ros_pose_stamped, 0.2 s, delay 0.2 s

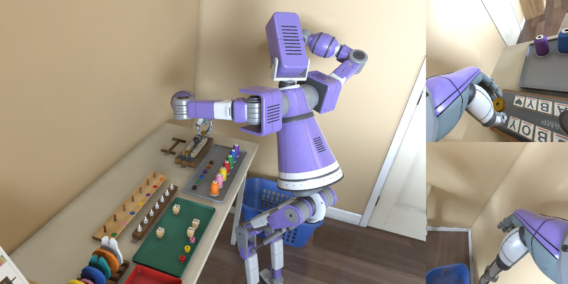R 452 -355 391, 0 0 -100, 100 0 0, 96, tips 15 -12 123, 21 106 124, 4 106 125, -13 107 122. L 518 103 69, 0 1 -100, 21 98 1, 31, tips 15 -23 124, 24 -69 125, 7 -69 125, -10 -42 57. Base. Camera -760 1061 893, 68 -55 -48, -59 -80 8
right_pose: {position: {x: 0.4518, y: -0.3550, z: 0.3911}, orientation: {x: -0.706, y: -0.708, z: -0.001, w: 0.000}}
right_gripper: {position: 0.0960}
right_thumb: {thumb_x: 0.0149, thumb_y: -0.0120, thumb_z: 0.1231}
right_index: {index_x: 0.0211, index_y: 0.1056, index_z: 0.1242}
right_middle: {middle_x: 0.0040, middle_y: 0.1063, middle_z: 0.1253}
right_ring: {ring_x: -0.0125, ring_y: 0.1067, ring_z: 0.1216}
left_pose: {position: {x: 0.5184, y: 0.1034, z: 0.0687}, orientation: {x: -0.105, y: -0.995, z: -0.007, w: 0.001}}
left_gripper: {position: 0.0313}
left_thumb: {thumb_x: 0.0147, thumb_y: -0.0227, thumb_z: 0.1244}
left_index: {index_x: 0.0239, index_y: -0.0688, index_z: 0.1253}
left_middle: {middle_x: 0.0066, middle_y: -0.0693, middle_z: 0.1252}
left_ring: {ring_x: -0.0098, ring_y: -0.0421, ring_z: 0.0570}
base: {forward: 0.0000, left: 0.0000, turn_left: 0.000}

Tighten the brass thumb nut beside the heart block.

right_pose: {position: {x: 0.4518, y: -0.3552, z: 0.3912}, orientation: {x: -0.706, y: -0.708, z: -0.001, w: 0.000}}
left_pose: {position: {x: 0.5183, y: 0.1025, z: 0.0693}, orientation: {x: 0.219, y: -0.976, z: -0.003, w: 0.002}}
left_gripper: {position: 0.0319}
left_thumb: {thumb_x: 0.0149, thumb_y: -0.0226, thumb_z: 0.1244}
left_index: {index_x: 0.0238, index_y: -0.0699, index_z: 0.1253}
left_middle: {middle_x: 0.0066, middle_y: -0.0700, middle_z: 0.1252}
left_ring: {ring_x: -0.0098, ring_y: -0.0399, ring_z: 0.0647}
base: {forward: 0.0000, left: -0.0001, turn_left: 0.000}
